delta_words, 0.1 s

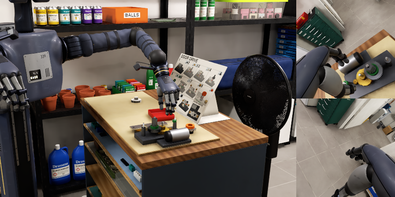R -373 284 910, 0 100 0, 82 0 -58, 96, tips 15 -12 123, 21 106 124, 4 106 125, -13 107 122, -28 104 102. L 71 456 1354, 0 100 -1, -42 1 91, 52, tips 15 -14 125, 24 -81 125, 7 -81 125, -10 -40 66, -22 -39 59. Base. Camera 590, 0 29 96, 100 0 0

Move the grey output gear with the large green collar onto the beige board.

R near 1 L left 39 up 1 near 19 tipaway 0 open 14t500507500i500493500m500493500r500500500l500500500 B500500500
